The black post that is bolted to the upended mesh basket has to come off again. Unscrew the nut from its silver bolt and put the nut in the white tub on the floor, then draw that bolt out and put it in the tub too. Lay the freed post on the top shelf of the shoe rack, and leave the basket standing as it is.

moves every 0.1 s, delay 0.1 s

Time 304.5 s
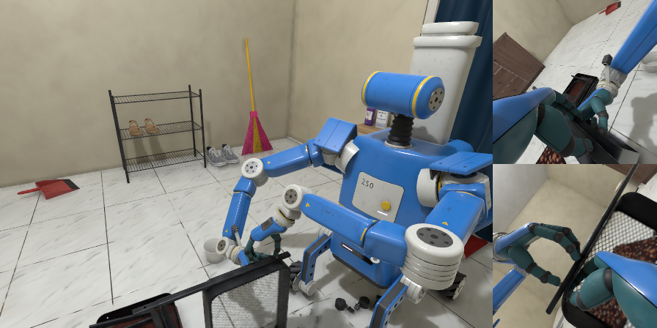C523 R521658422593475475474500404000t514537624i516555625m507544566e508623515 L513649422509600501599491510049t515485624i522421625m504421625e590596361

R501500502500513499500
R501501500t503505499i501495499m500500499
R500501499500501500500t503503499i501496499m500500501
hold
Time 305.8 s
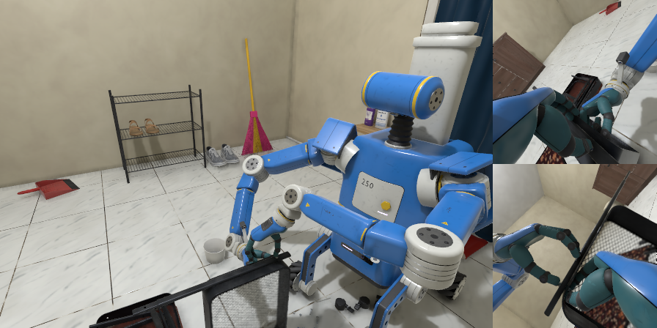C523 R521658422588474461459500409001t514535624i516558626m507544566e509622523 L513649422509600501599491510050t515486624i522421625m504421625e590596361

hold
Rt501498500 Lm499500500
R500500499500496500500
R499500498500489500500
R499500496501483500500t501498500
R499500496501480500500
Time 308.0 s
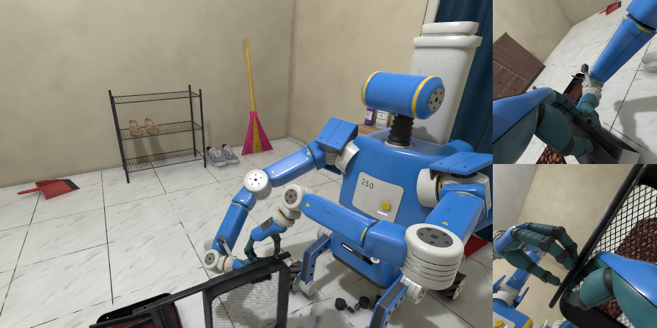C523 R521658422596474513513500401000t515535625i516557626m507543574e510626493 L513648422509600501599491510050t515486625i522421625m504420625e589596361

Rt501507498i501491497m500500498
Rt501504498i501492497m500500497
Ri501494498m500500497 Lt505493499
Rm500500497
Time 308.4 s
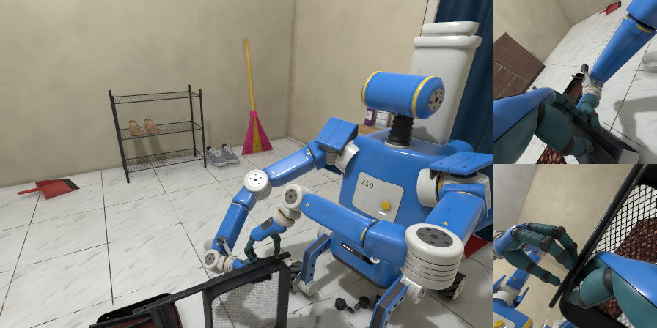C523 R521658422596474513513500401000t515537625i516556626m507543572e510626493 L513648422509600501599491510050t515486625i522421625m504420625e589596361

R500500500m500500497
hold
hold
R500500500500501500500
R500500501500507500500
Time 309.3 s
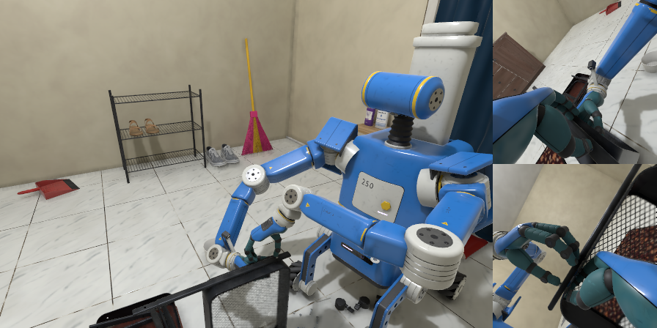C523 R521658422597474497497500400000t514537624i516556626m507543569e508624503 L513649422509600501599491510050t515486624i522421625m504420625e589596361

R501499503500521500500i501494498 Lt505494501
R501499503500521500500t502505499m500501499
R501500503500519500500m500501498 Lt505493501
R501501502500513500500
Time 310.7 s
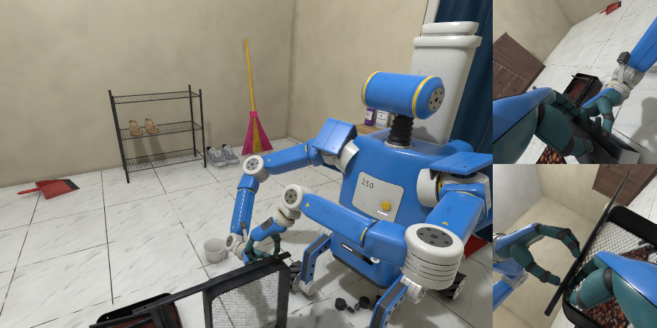C523 R521658422588474460459500409000t514536624i516556626m507544566e510623524 L513649422509600501599491510050t515486625i522421625m504420625e589596361

R499500497500482500500t500496500
R499500496501479500500
R499500496501478500500t501498500
R500500496500478500500i500501500
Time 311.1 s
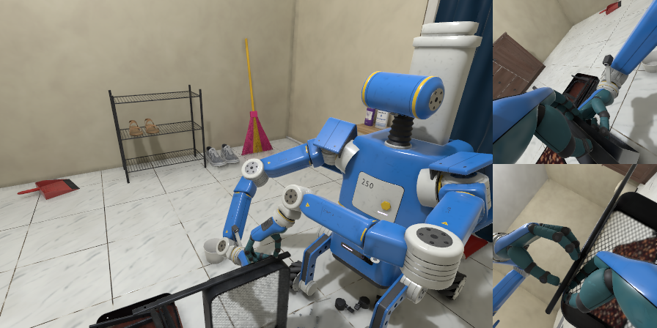C523 R521658422595474481480500402004t514533624i516559626m507545567e508623515 L513649422509600501599491510050t515486624i522421625m504420625e589596361

R500500496500478500500t501500500i500502500
R500499496500479500500m500500501
R500499497500483500500m500500502 Lt505494501m500501501
Rm500499503
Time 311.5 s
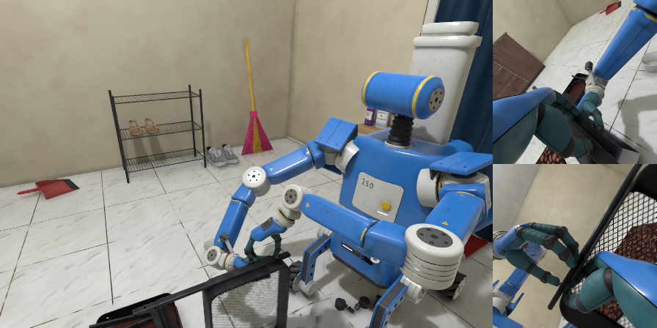C523 R521658422596474508509500400005t514532624i516561626m507545567e509625498 L513649422509600501599491510050t515486624i522421625m504420625e589596361

R500500499500497500500m500500502
Rm500499501
Lm500500499
Rt501505500i501494500m499500505
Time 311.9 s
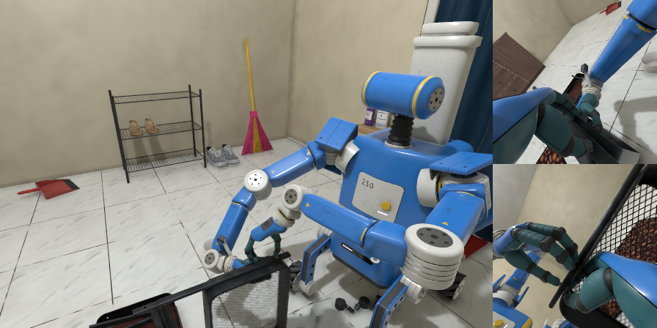C523 R521658422596474513514500401005t514532624i516561626m507544569e510626493 L513649422509600501599491510050t515486624i522421625m504421626e589596361

hold
Ri501493499
Rt501500500i500494499 Lt505493500
Rt500503499i500495498
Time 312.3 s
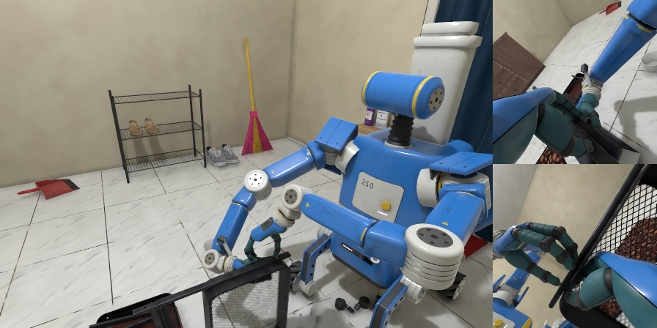C523 R521658422596474513514500401000t515535625i516557626m506544574e510626493 L513649421509600501599491510050t515486624i522421625m504421625e589596361

Rt501507498i501492497m500500497
hold
Rt501508498i501493498
Rm500500497
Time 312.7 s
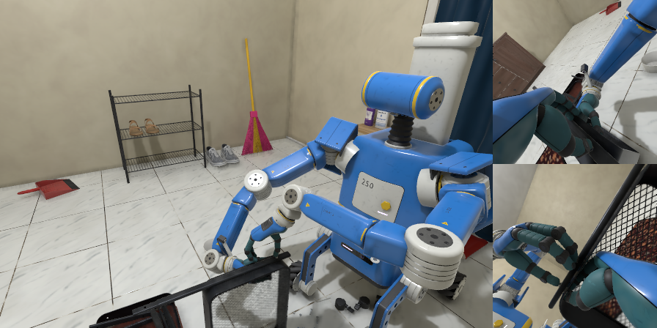C523 R521658422596474513514500401000t515536624i516555625m506544572e510626493 L513649422509600501599491510050t515486624i522421625m504421625e589596361

Rm500500497
Lt504494500
Rt501505498i501494498m500500497 Lm500500501
R500500500500501500500m500500497
R500500502500508500500
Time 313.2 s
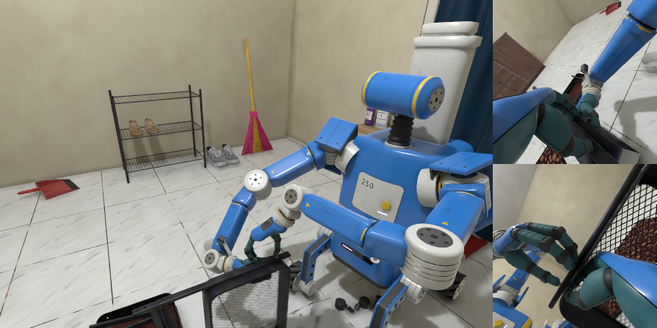C523 R521658422596474513514500401000t515536624i516555626m506544568e510626493 L513649422509600501599491510050t515486624i522421625m504421625e589596361

R500499503500515500500i501495498
R500499504500520499500e493491541 Lm500500499
R500499504500522499500t501506499i501494498m500500499
R500499504500522500500
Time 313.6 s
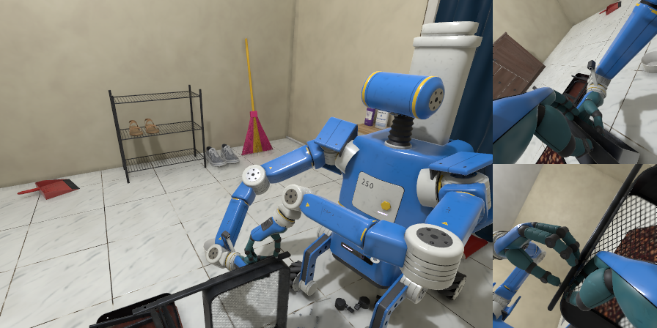C523 R521658422596474494494500400000t514536624i516555625m506544566e508623507 L513649422509600501599491510050t515486624i522421625m504421625e589596361

R501499504501521500500
R501499503501521500500i501493498m500500499
R502499503500520500500
R501500502500514500500
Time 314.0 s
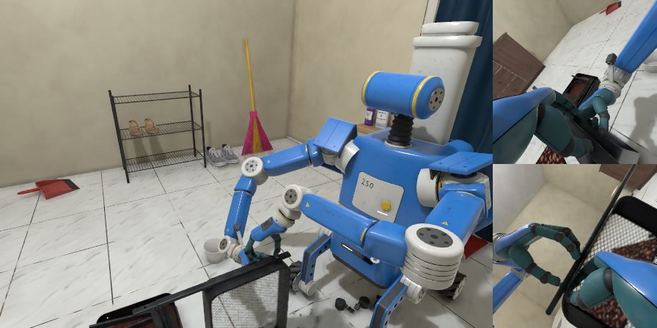C523 R521658422592474470469501405000t513537624i516555626m506544565e508622519 L513649422509600501599491510050t515486624i522421625m504421625e590596361

R501501501i501495498
Rt503504499
Rm500500501
hold
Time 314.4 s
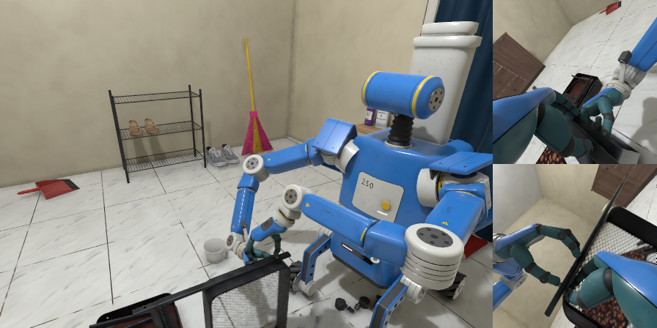C523 R521658423587474459457500410000t514536624i516555625m506544565e510623525 L513649422509600501599491510050t515486624i522421625m504421625e589596361

Rt502505499
Lt504493501
Rt501502499i500498499
Rt500499500i500499500
Rt500497500i500502500
Rt500496500i500504500
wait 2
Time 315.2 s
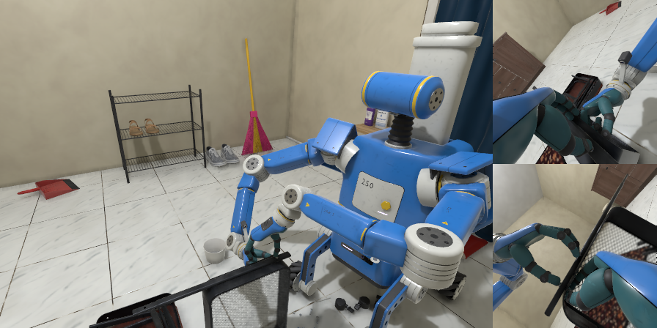C523 R521658423587474459457500409001t514535624i516557625m506545566e510623525 L513648422509600501599491510050t515486625i522421625m504421625e589596361

Rt501497500
Lt504493499
R500500499500496500500t501497501
R499500498500488500500
R499500496500481500500
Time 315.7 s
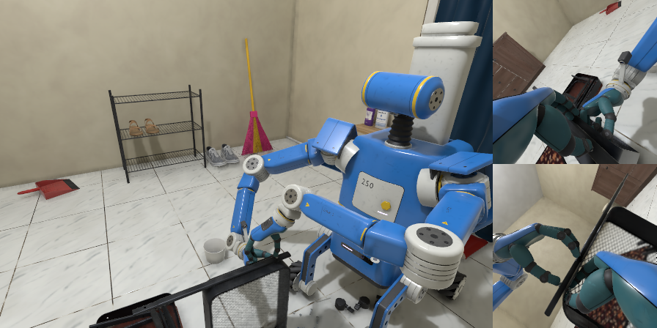C523 R521658423588474460459500409004t514533624i516560625m506545566e509623524 L513649422509600501599491510050t515486624i522421625m504421625e589596361

R499500496500479500500t502497501 Lt503494500
R500500496500478500500
R500500496500478500500
R500499496500478500500
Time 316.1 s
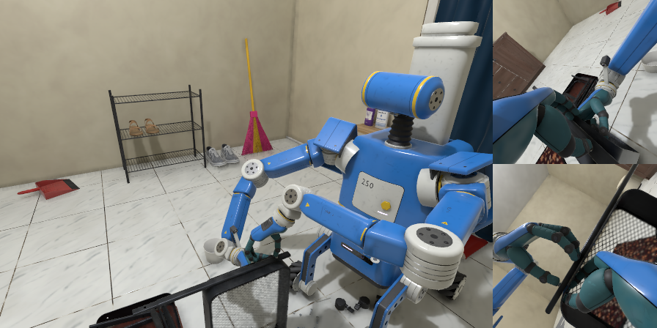C523 R521658422595474484484500401005t514532624i516560625m506545566e508623511 L513649422509600501599491510050t515486624i522421625m504420625e589596361

R500499496500479500500
R500499497501483500500
hold
R500500500500497499500
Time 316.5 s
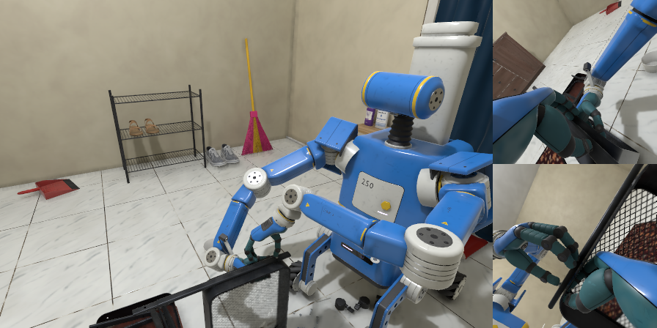C523 R521658422596474511511500401006t514531625i516560625m506545566e510625495 L513649422509600501599491510050t515486624i522421625m504420625e589596361

Rt502500500
hold
Rt502506500i500496500m500499508 Lt504494501
Rt501506500
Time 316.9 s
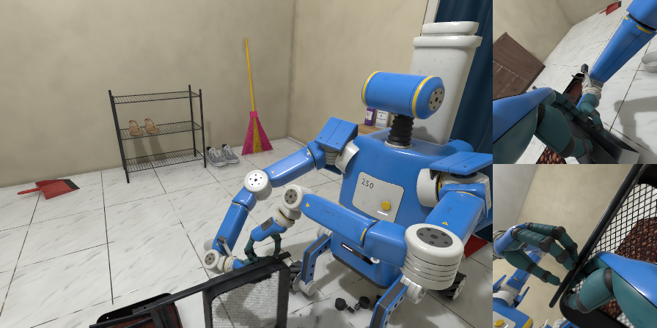C523 R521658422596474513514500401006t514531625i516560625m506545566e510626493 L513649422509600501599491510050t515486624i522421625m504420625e589596361

Rt501506500i500495500
Rt501506500i500500499
Rt500501499i500498499 Lt504493500
Rt501505498i501494498m500500499
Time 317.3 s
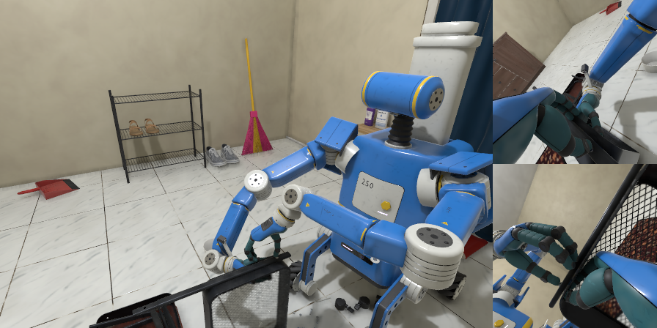C523 R521658422596474513514500401000t515536625i516558626m506543574e510626493 L513649422509600501599491510050t514486625i522421625m504420625e589596361

Rt501506498i501491498m500500497
hold
Rt501504499i501494499m500500497
Ri501495499m500500497
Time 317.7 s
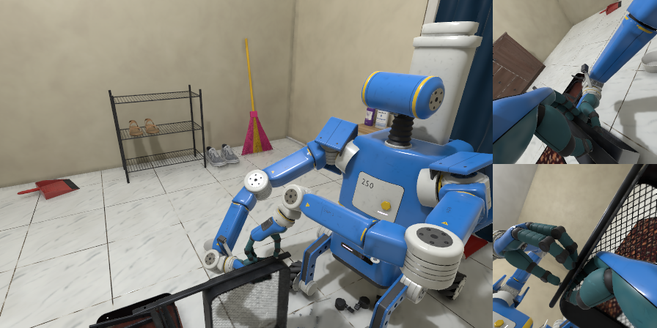C523 R521658422596474513514500401000t515537625i516557626m506544571e510626493 L513649422509600501599491510050t515486625i522421625m504420625e589596361

Rm500500497
hold
R500500500500501500500t500504499
R500499501500508500500
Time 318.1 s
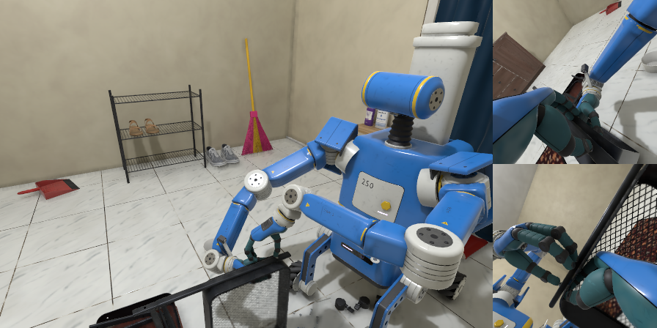C523 R521658422596474513514500401000t515537624i516557626m506544568e510626493 L513649422509600501599491510050t515486625i522421625m504420625e589596361

R500499503500516500500
R499499504500520500500
R500499504500521500500 Lt505493500
R500499503500522500500t502504499i501494498
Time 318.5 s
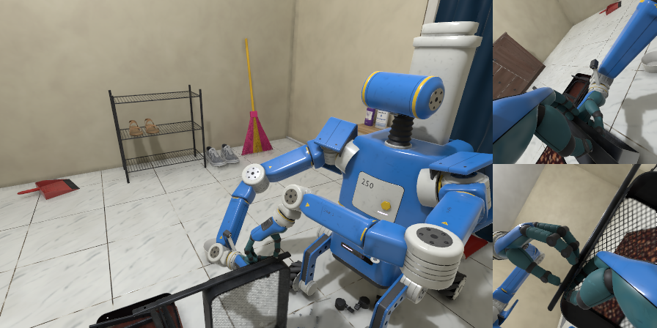C523 R521658422596474494494500400000t514537624i516557626m506544568e508624504 L513649422509600501599491510050t515486625i522421625m504420625e589596361

R501499504501522500500t502505499m500500499e500493540
R501499503501522500500t503506498i501493497
R501499503500520500500i501493498m500500498
R501500502500513500500t503507498
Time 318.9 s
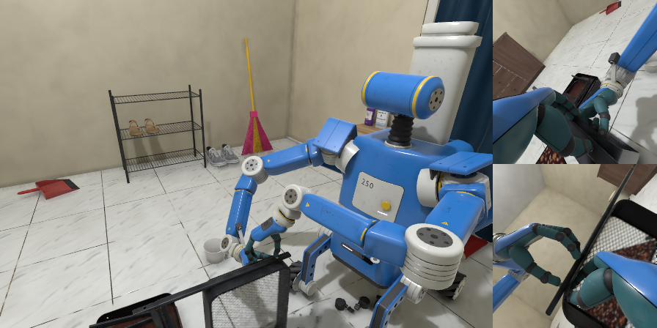C523 R521658422589475463462500408000t514537624i516556625m506544567e509622522 L513649422509600501599491510050t515486625i522421625m504420625e589596361

R501501501
hold
R500501499m500501499
hold
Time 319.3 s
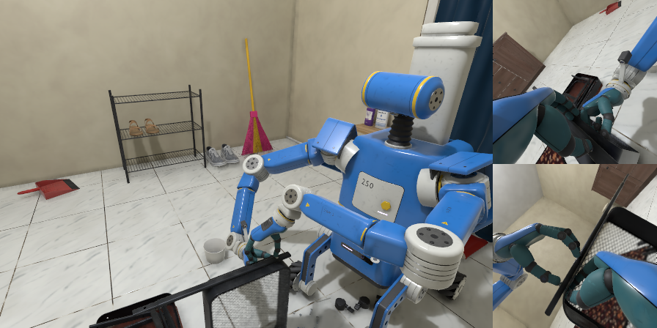C523 R521658423588475459458500409000t514538624i516556626m506544566e509622525 L513649422509600501599491510050t515486625i522421625m504420625e589596361

Lt505493499
hold
Rt501504499i500496499
Rt499500500i500501500 Lt505493500
Rt500498500i500502500
Rt500496500i500504500
Rt501496500i500504500
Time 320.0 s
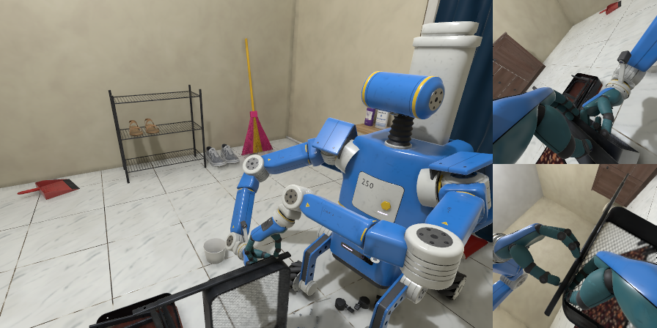C523 R521658422588475459458500409000t514536624i516557626m506545565e509623524 L513649422509600501599491510050t515486624i522421625m504420625e590596361

Lt505493501
Rt501497500
hold
R500500499500496499500t501497500
R499500498500489499500
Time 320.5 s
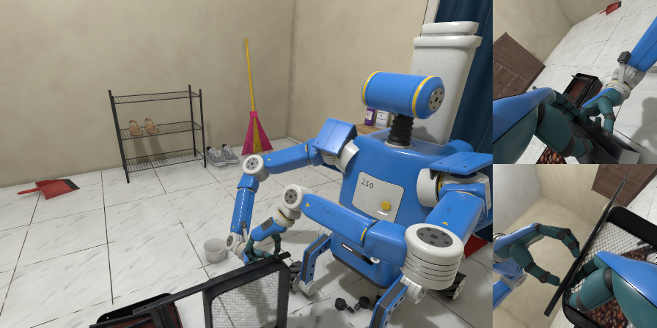C523 R521658422588475459458500409004t514533624i516561626m506545565e509623524 L513649422509600501599491510050t515486624i522421625m504420625e589596361

R499500497500483500500
R499499497500480500500
R500499497500480500500
R500499496500480500500
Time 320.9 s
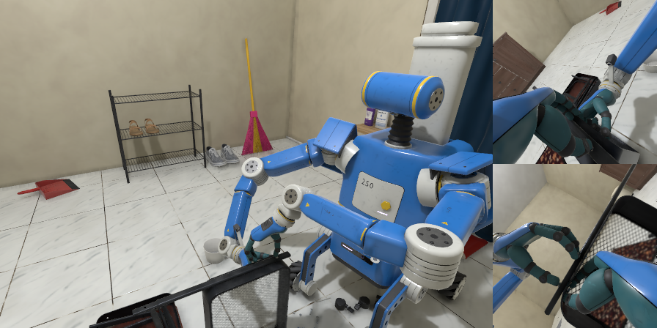C523 R521658422594474476476500403006t514532624i516561626m506545565e508623515 L513649422509600501599491510050t515486624i522421625m504420625e589596361

R500500496500479500500t502499501
R500500496500479500500
R500500496500480500500
R500500496500480500500
